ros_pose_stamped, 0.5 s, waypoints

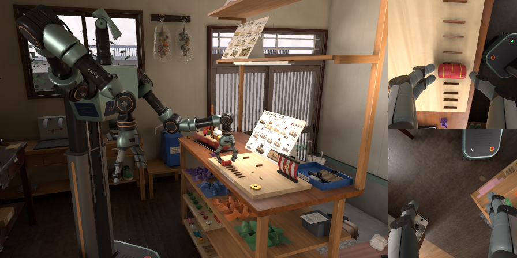R 411 -361 242, 0 0 -100, 0 100 0, 126, tips 0 -75 146, 12 74 147, -12 74 147. L 565 343 59, 0 0 -100, -77 -64 0, 65, tips 0 42 145, 12 -41 147, -12 -41 147. Base. Camera 920 -1077 593, -35 91 -24, 93 36 -1
right_pose: {position: {x: 0.4109, y: -0.3615, z: 0.2424}, orientation: {x: 0.000, y: -1.000, z: -0.001, w: 0.001}}
right_gripper: {position: 0.1261}
right_thumb: {thumb_x: 0.0000, thumb_y: -0.0749, thumb_z: 0.1456}
right_index: {index_x: 0.0115, index_y: 0.0736, index_z: 0.1467}
right_middle: {middle_x: -0.0115, middle_y: 0.0736, middle_z: 0.1467}
left_pose: {position: {x: 0.5654, y: 0.3432, z: 0.0593}, orientation: {x: 0.906, y: -0.423, z: -0.001, w: 0.000}}
left_gripper: {position: 0.0653}
left_thumb: {thumb_x: 0.0000, thumb_y: 0.0416, thumb_z: 0.1454}
left_index: {index_x: 0.0115, index_y: -0.0407, index_z: 0.1468}
left_middle: {middle_x: -0.0115, middle_y: -0.0408, middle_z: 0.1468}
base: {forward: 0.0000, left: 0.0000, turn_left: 0.000}

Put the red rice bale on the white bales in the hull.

right_pose: {position: {x: 0.4109, y: -0.3615, z: 0.2424}, orientation: {x: 0.000, y: -1.000, z: 0.000, w: 0.002}}
left_pose: {position: {x: 0.5656, y: 0.3438, z: 0.0433}, orientation: {x: 0.908, y: -0.418, z: 0.004, w: 0.002}}
left_gripper: {position: 0.0596}
left_thumb: {thumb_x: 0.0000, thumb_y: 0.0366, thumb_z: 0.1454}
left_index: {index_x: 0.0115, index_y: -0.0357, index_z: 0.1468}
left_middle: {middle_x: -0.0115, middle_y: -0.0358, middle_z: 0.1468}
base: {forward: 0.0001, left: 0.0000, turn_left: 0.000}
